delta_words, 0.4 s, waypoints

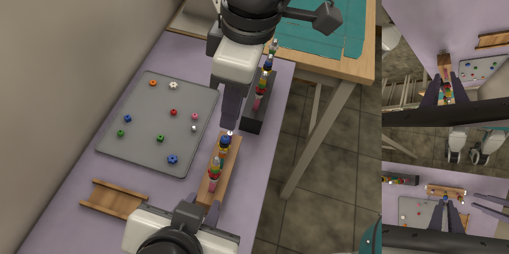R 73 404 333, 0 100 0, -34 0 -94, 12. L 33 494 222, 24 71 66, -94 1 33, 28. Base. Camera 605, 2 79 61, 100 -3 0

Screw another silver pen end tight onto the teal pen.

R left 1 down 12 near 1 tipaway 0 close 12 L right 0 B500500500
